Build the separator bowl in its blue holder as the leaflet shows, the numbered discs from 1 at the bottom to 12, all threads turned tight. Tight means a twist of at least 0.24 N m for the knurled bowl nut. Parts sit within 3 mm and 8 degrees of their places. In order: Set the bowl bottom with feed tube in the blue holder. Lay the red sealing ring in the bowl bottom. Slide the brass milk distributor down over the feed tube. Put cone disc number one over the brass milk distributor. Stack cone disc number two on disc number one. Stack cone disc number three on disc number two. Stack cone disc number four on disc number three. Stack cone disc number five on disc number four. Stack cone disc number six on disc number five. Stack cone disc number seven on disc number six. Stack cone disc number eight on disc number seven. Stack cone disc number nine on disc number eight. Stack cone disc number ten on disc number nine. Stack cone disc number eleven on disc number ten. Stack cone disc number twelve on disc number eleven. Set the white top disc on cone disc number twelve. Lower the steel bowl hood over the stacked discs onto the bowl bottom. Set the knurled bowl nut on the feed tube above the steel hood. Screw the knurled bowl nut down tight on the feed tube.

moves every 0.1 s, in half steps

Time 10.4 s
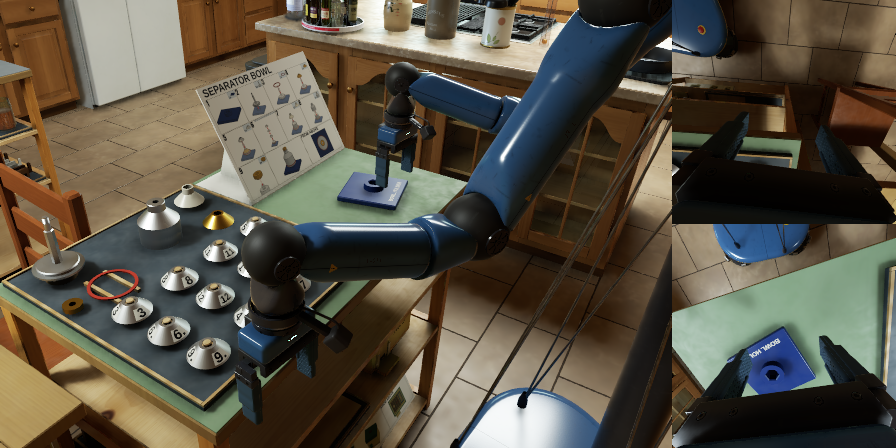C532 R537654546500600500437500422094e615610536 L484654382500600500437500422094e553609421

L500500500500500500460
R509502504500502500500 L497494505498504500460
R526504512500506500500 L489486512496508499460
R548508524500514500500 L479476522492514500500
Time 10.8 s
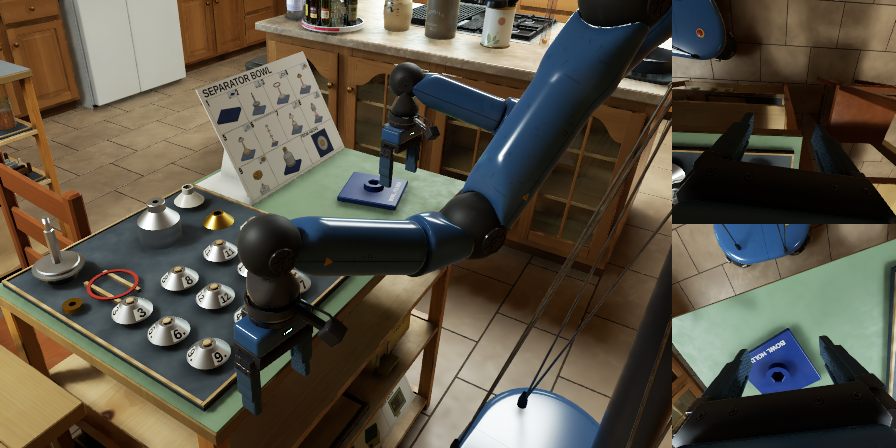C532 R541655548500600500435500424094e617611536 L482652383500600498434498425074e552609422

R568512536500520500500 L471466531486522499469
R581514541498522500500 L465458540484528499500
R589516545498524498500 L461452543482530498500
R590516547500526498500 L459452543482530498500
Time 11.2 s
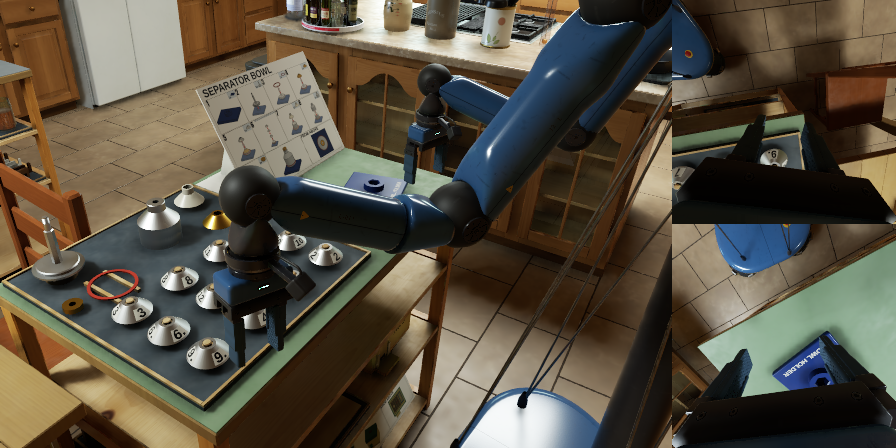C532 R559658557500600499422500437094e631618538 L474643392499599485420491441050e547608427

R591516545500526498500 L457454542482530498500
R591516545500526500500 L457454542482530498500
R591518545500526500500 L457454542482532498500
R591518545500526498500 L459452543482532498500
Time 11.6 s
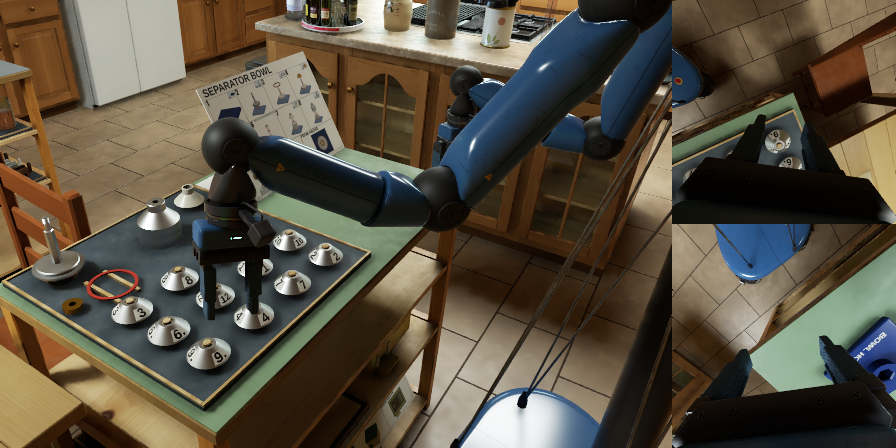C532 R578662568500600499411500454094e647623537 L465633401496596472408485464050e541605433

R592516548500526498500 L458452545482530498500
R592516548500526498500 L456452544482530498500
R591516545500526498500 L456452544482530498500
R591516545500526498500 L456454544484530499500
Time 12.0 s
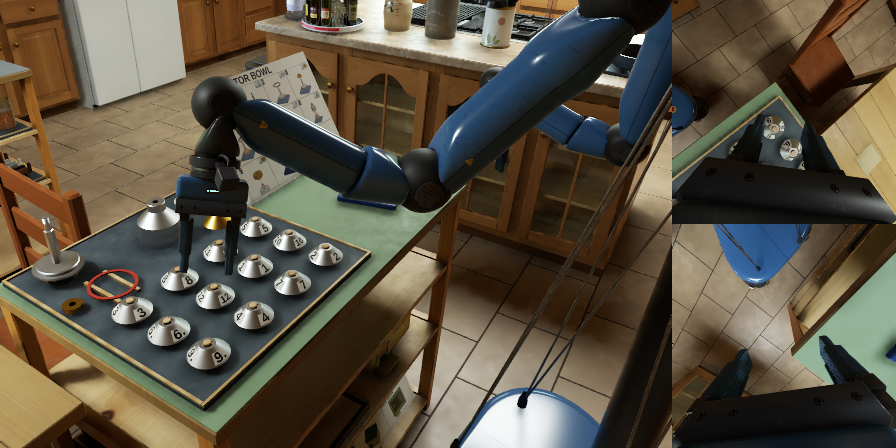C532 R599665578501600498404500473094e659624533 L455622411489591461402483488050e535601440

R591516545500524498500 L456454544484530499500
R587516544500524498500 L454452544482530498500
R583516544500524498500 L456452544482532498500
R568514536500520498500 L456450544482532498500
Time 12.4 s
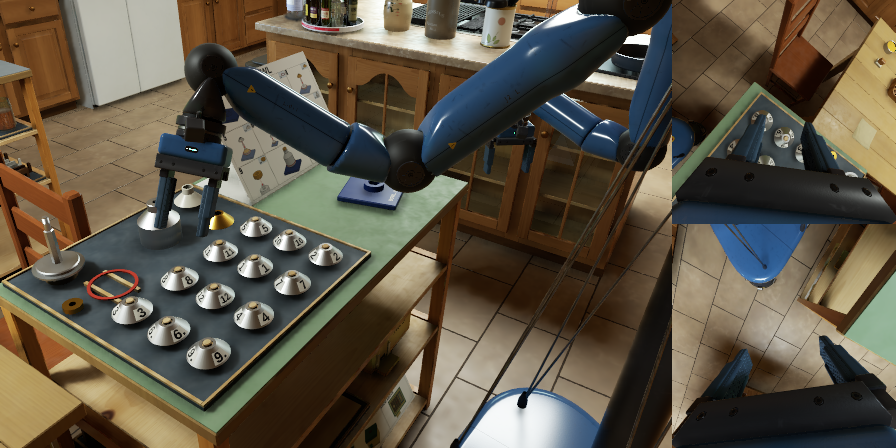C532 R617669588501600498400501491094e665624528 L445612421480586452402485514050e530596446

R550510527500514498500 L456452544482530498500
R527504516 L454452546482530498500
R511502506502502498500 L454452546482530498500
L454452546482530498500
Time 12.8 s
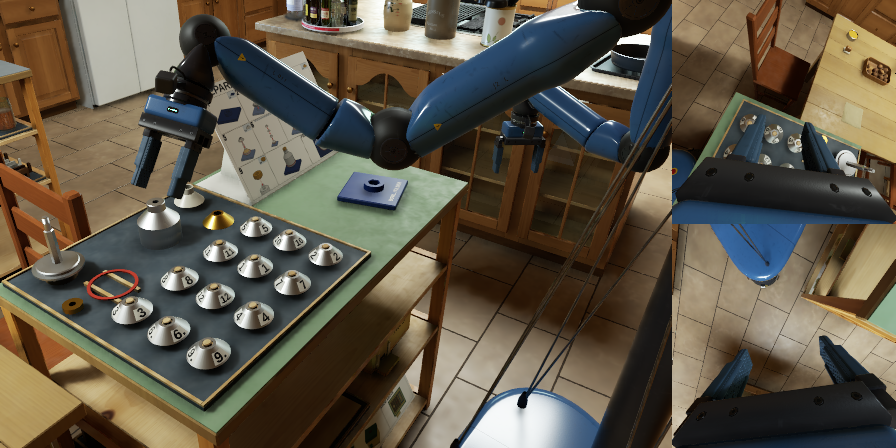C532 R623670591501600498400501495094e666624526 L435601431470579446408491537050e525590453

R500500500500500500500 L456452546484532499500
R500498500 L458454545484530499500
L459454543484528501500
L466464536486524499500
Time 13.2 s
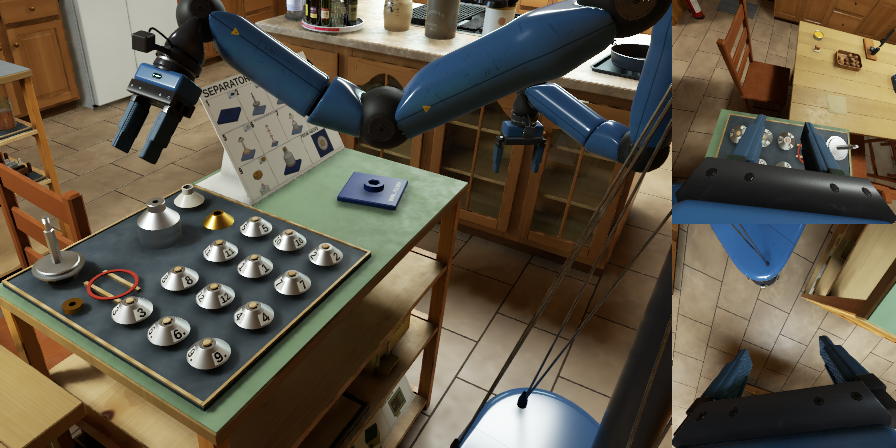C532 R622670591501600498400501495094e666624526 L425591440459573445418498558050e521583459

L476474526490516500500
L485484513496510501500
L495494505
hold
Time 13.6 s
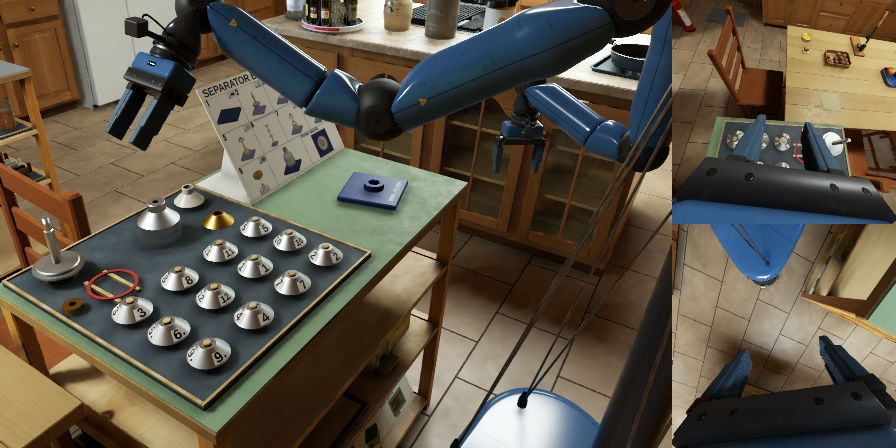C532 R622670591501600498400501495094e666624526 L423588443456571445422500563050e520581461

L500500498500500500500
hold
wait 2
B500502498
B499507494
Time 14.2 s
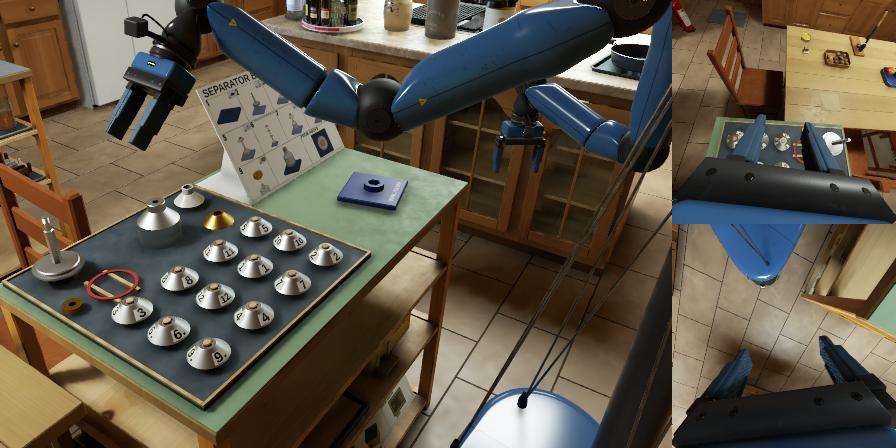C532 R623670590501600498400501496094e666624526 L422588443455571445422500563050e520581461

L500500500 B497515489
B496522483
B495529478
B494535474
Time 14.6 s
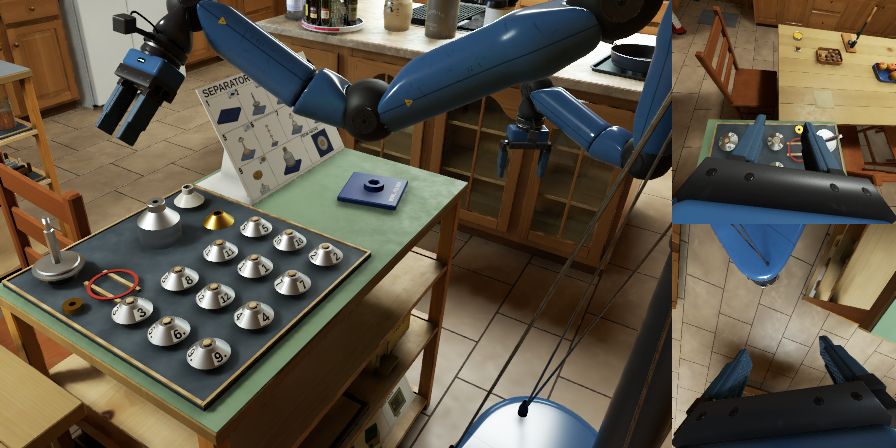C532 R624670582501600498400501501094e664624517 L416588447452571448426500567050e515581459

B494540470
B494544466
B493547463
B492549461
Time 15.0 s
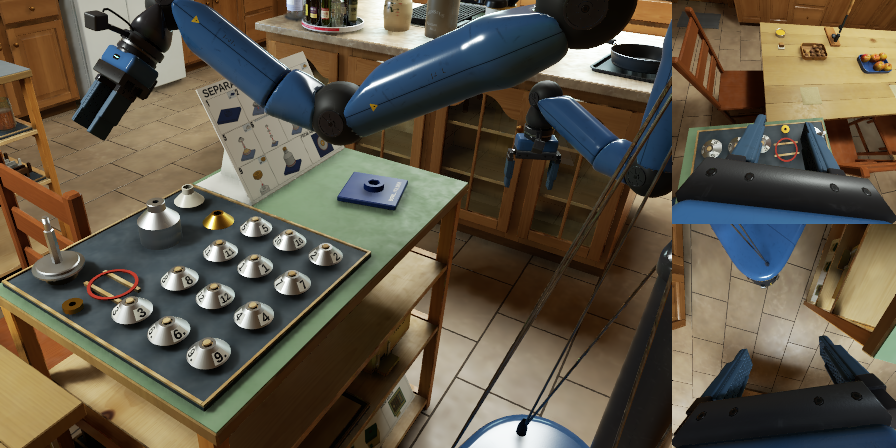C532 R625670566501600498401501512094e658624498 L403588454447571453434500575050e504581456

B493550460
B493551461
B493550462
B493548463
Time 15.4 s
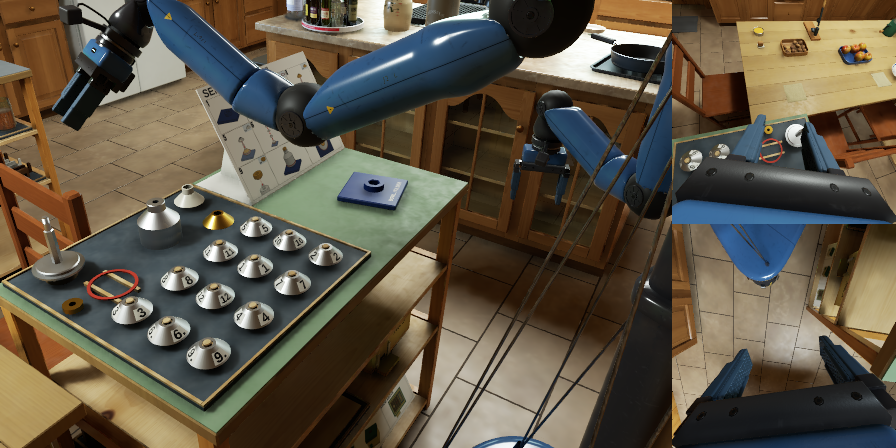C532 R624670549501600498403501524094e649624477 L391588464442571460443500582050e490581454

B493544465
B494540468
B494535472
B495530477
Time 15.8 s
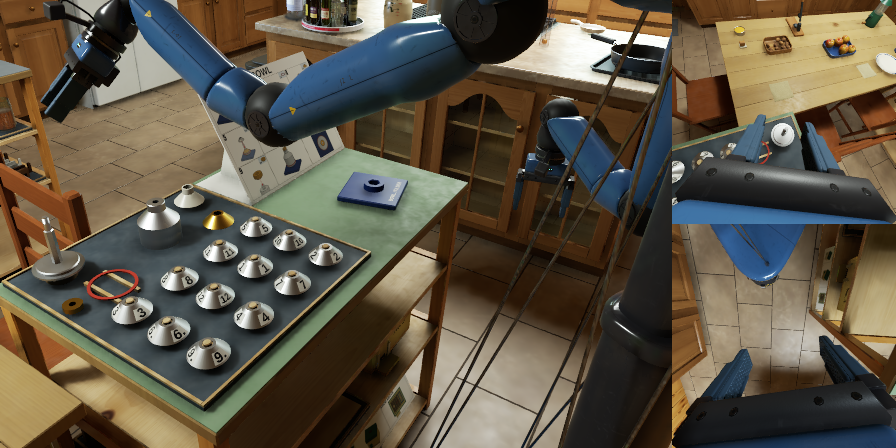C532 R622670536501600498406501533094e639624461 L382589473438571466451500587050e480581454

B496524482
B497517487
B498509493
hold
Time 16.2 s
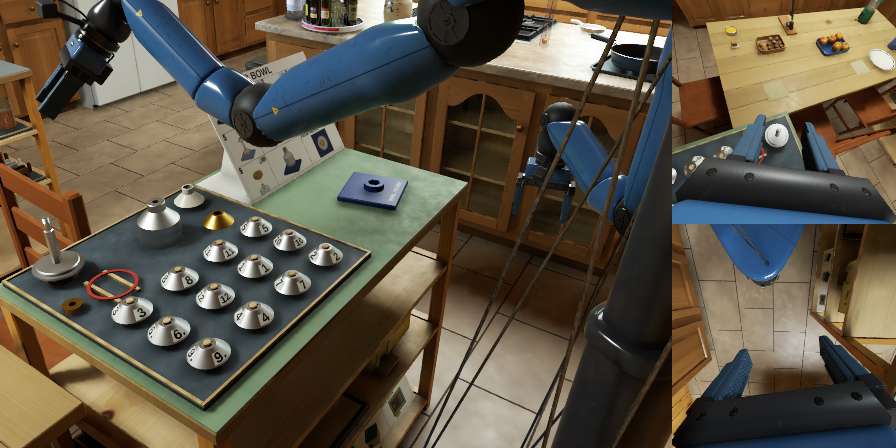C532 R621670531501600498407501536094e635624455 L378589476437571468454500589050e475581454

hold
L503508505
L495524503
L488542500500502500500
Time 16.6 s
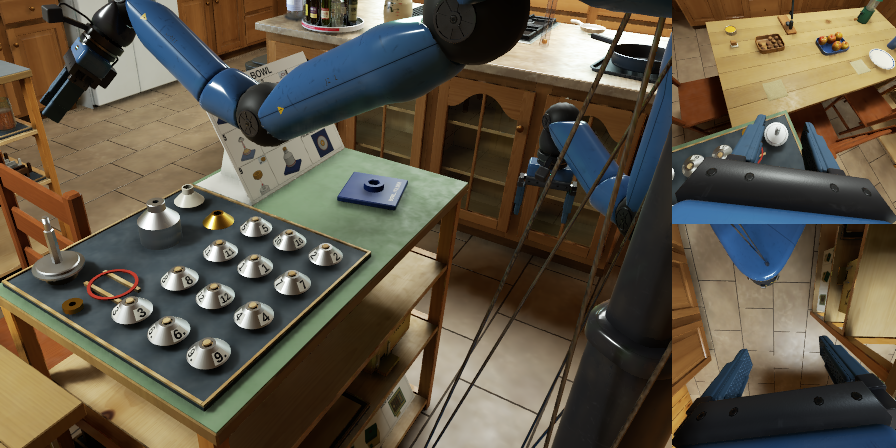C532 R622670531500600498407501536094e635624455 L378592477437571468454500589050e475581454

L484552499
L487546502500502500500
L493530503
L500514502
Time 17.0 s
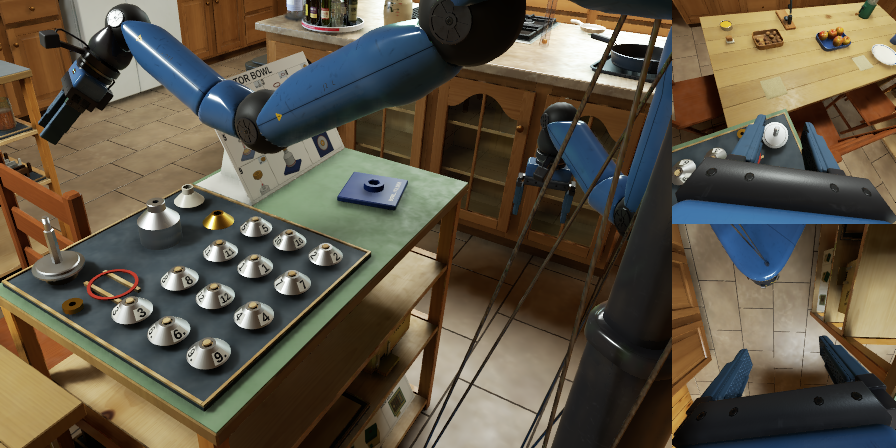C532 R621670531501600498407501536094e635624455 L376601477437571468455500589050e476583452

hold
hold
hold
L498500500
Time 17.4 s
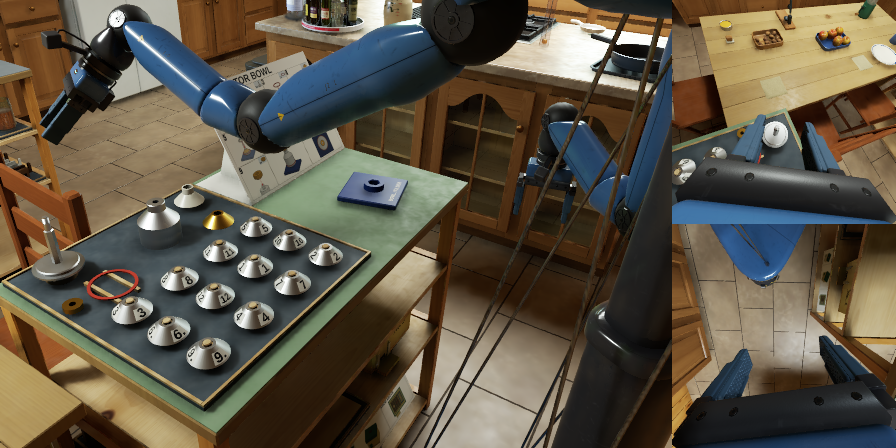C532 R621670531500600498407501536094e635624455 L376601477437571468455500589050e476583452

hold
R500502500 L500502500
R500512500e500512500 L502510500e500512500
R500524500e500526500 L502522500e500526500
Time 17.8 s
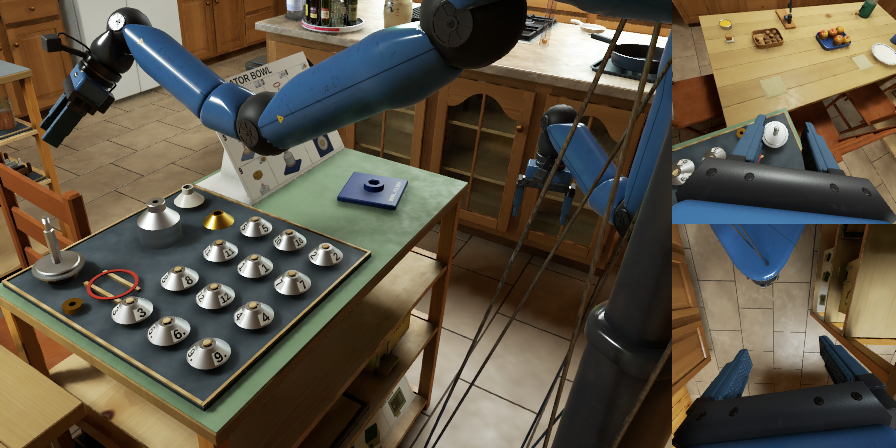C532 R621672531500600498407501536094e635625455 L376603477437571468455500589050e476584452

R500536500e500538500 L500534500e500536500
R500544500e500540498 L498544500e500542500
R500550500e500542498 L498552500e502544498
R500548500e500540498 L500550500e502544498
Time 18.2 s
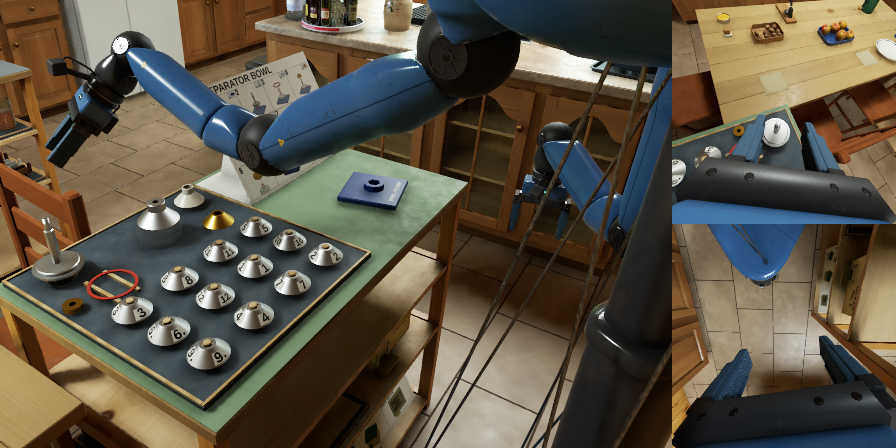C532 R621682531501600498407501536094e635634455 L376613477437571468455500589050e476593452

R500540500e500540500 L502540498e500542500
R502536500e500540500 L502536498e500540500
R502538500e500540500 L500538500e500540500
R500540500e500540500 L500540500e500540500
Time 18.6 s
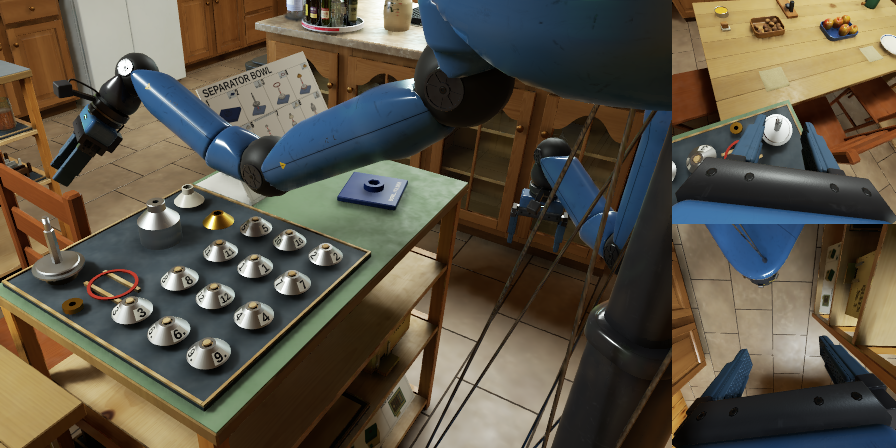C532 R621691531500600498407501536094e635642455 L376622477437571468455500589050e476602452

R500540500e500540498 L500540500e500540500
R500540500e500540498 L500540500e500540500
R500538498e500540500 L500538500e500540500
R500538498e500540500 L500538500e500540500
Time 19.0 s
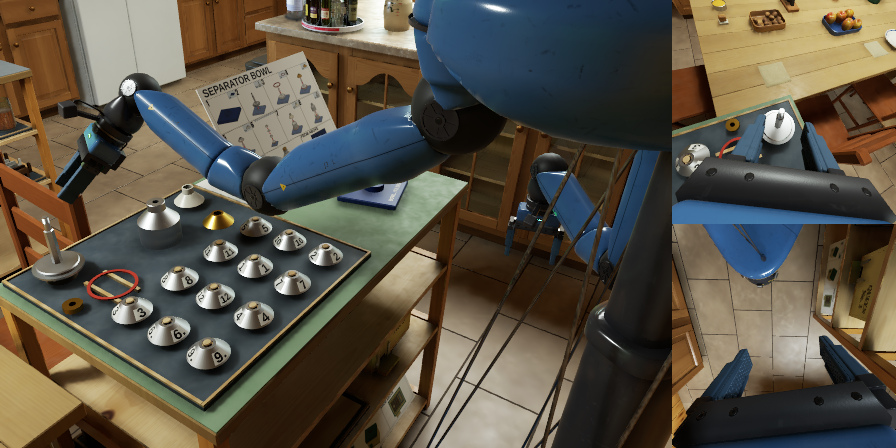C532 R621700531500600498407501536094e635651454 L376631477437571468455500589050e476611452

R500538500e500540500 L500536500e500540500
R500538500e500540500 L500538500e500540500
R500536500e500540500 L500536500e500540500
R500530500e500540502 L500530498e498538500
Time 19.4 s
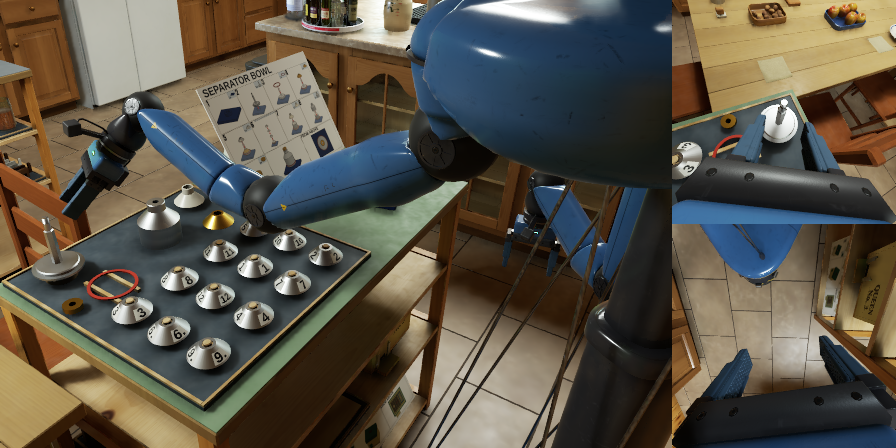C532 R621708531500600498407501536094e635660454 L376639477437571468455500589050e476620452

R500518500e500530502 L500518498e498528502
hold
hold
hold
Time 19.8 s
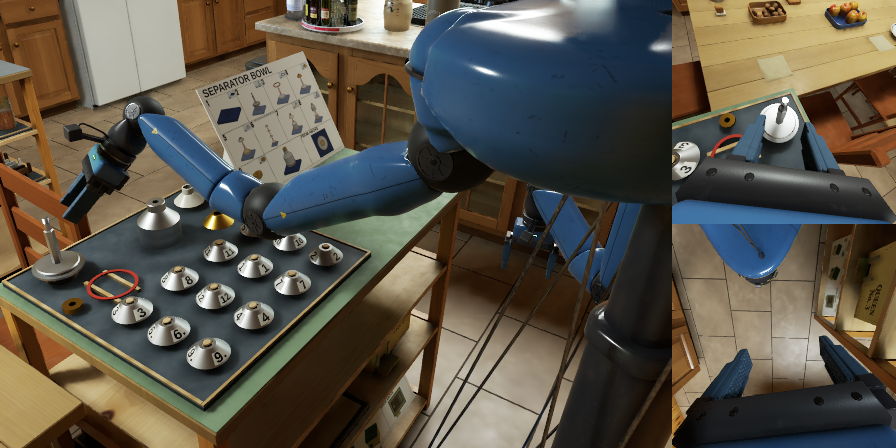C532 R621709531500600498407501536094e635664455 L376640477437571468455500589050e476623452

hold
R500502500
L498504500
L491512494
L482520486
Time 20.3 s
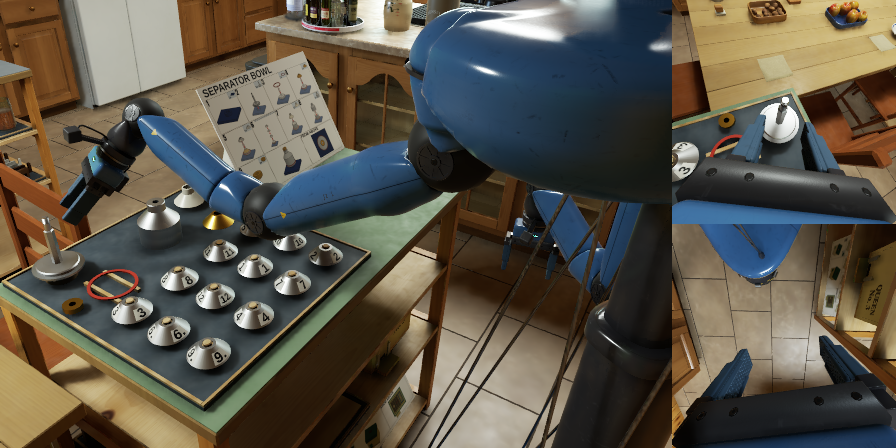C532 R621710531500600498407501536094e635664455 L375642477437571468455500589050e475623452

L475530483
L471536482
L469536483
L471532484
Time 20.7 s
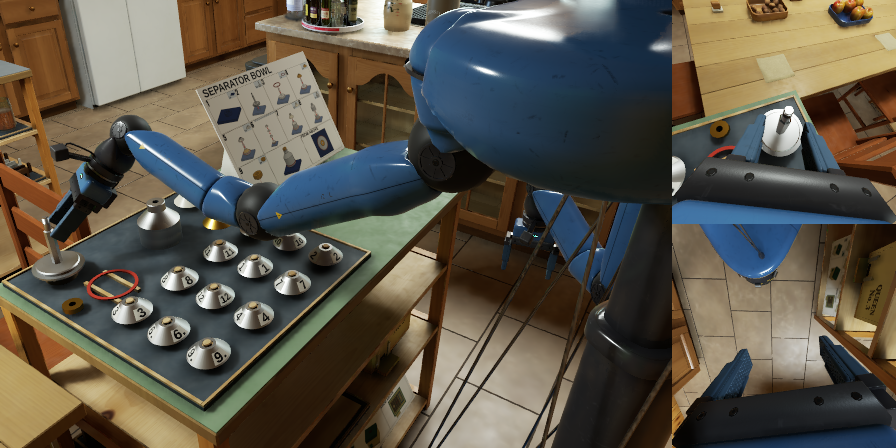C532 R621710531500600498407501536094e635664455 L369649473437571468455500589050e473621450

L476526487
L484520491
L491508496
hold
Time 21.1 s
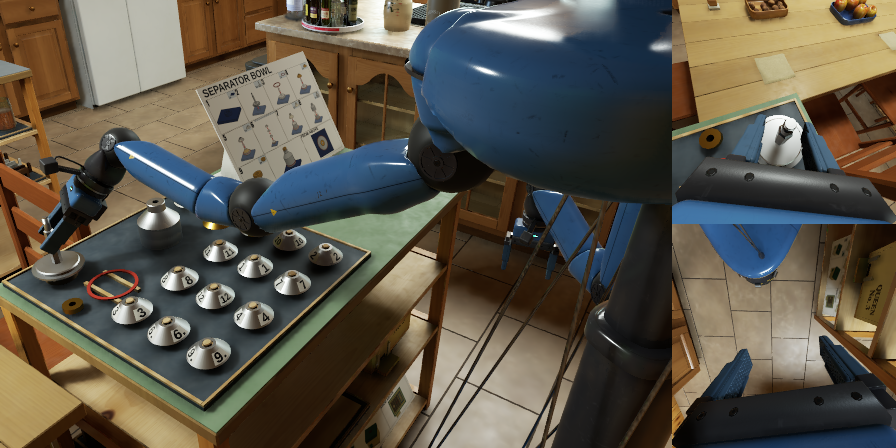C532 R621710531500600498407501536094e635664455 L365653471437571468455500589050e471619449

hold
L502500498500502500460
L502500498500502500460
L500500500500500500460
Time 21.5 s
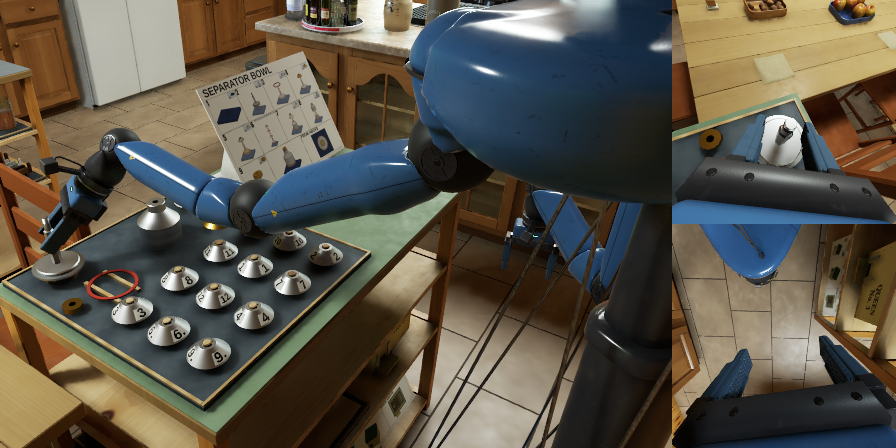C532 R621710531500600498407501536094e635664455 L365654471436571469456500590050e471620449

hold
L500500500500500500460
L502500500500500500468
hold
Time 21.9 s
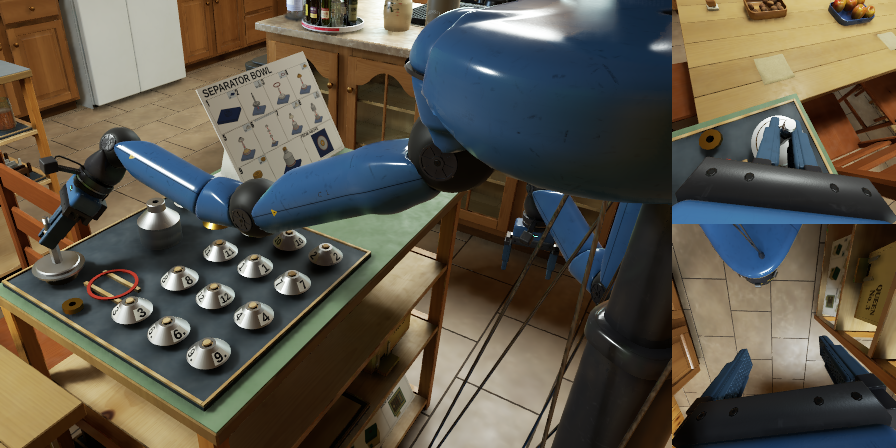C532 R621710531500600498407501536094e635664455 L365653471436570469456500590016e471620449

L500502500
hold
hold
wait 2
L502482500
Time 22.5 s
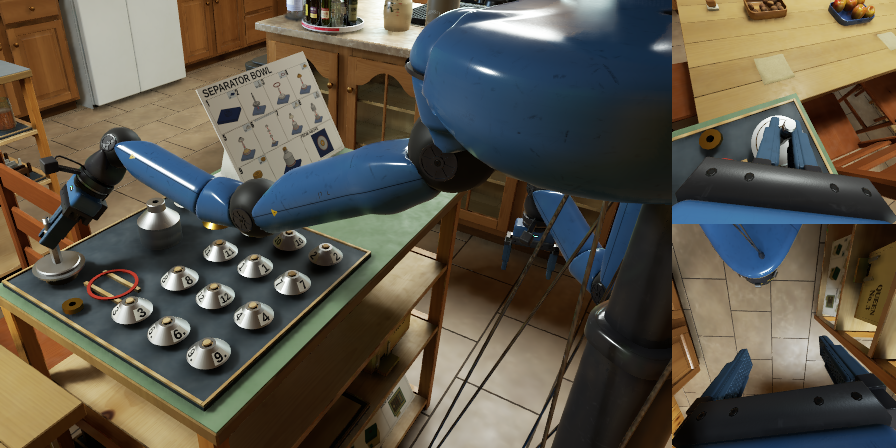C532 R621710531500600498407501536094e635664455 L365653471436571469456500590016e471620449

L505462503
L509432506
L516416509
L526408513
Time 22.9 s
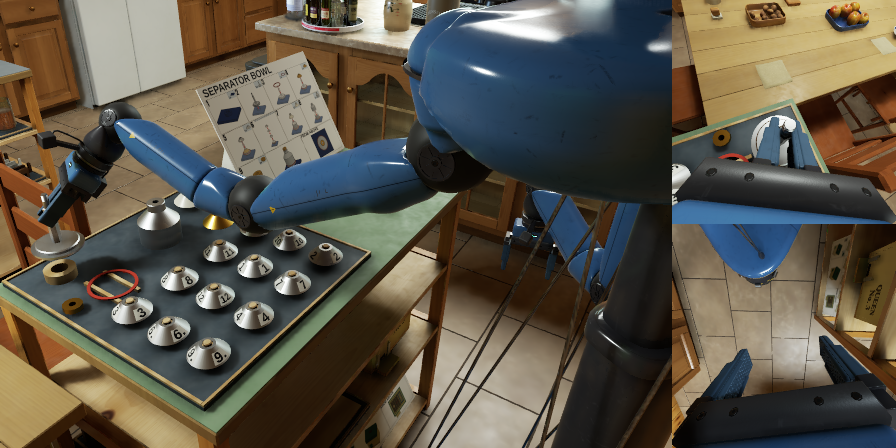C532 R621710531501600498407501536094e635664455 L367639472437571469456500590016e471618450

L531412517500502502500
L542422525500506500500
L553430531500508500500
L568444538500508502500
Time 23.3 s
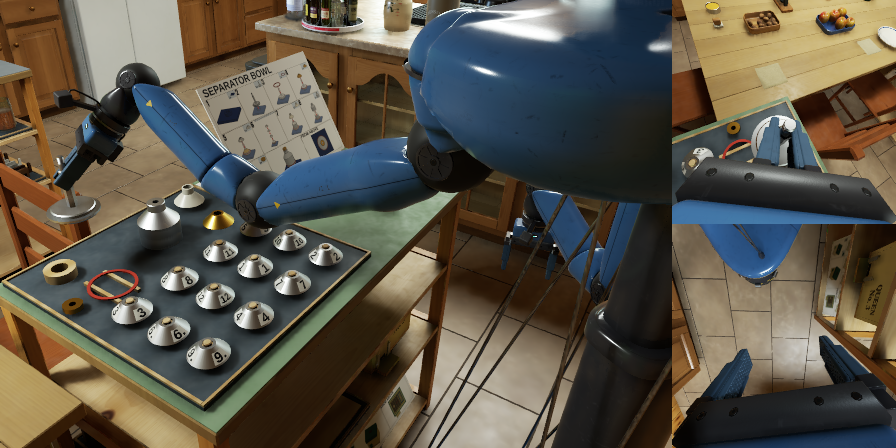C532 R621710531501600498407501536094e635664455 L377624479435571472460500592016e473618454

L578460547500510502500
L589480553500512502500
L593492554500514500500
L595506554500514500500
